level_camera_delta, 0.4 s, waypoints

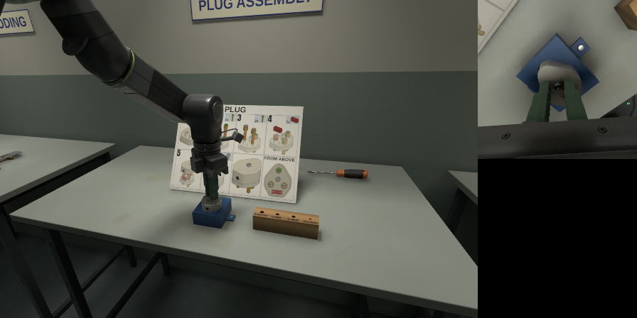R -83 342 576, 0 100 0, 57 0 -82, 16. Base. Camera 417, -1 39 92, 100 3 0

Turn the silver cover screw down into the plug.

R500499499500398500500
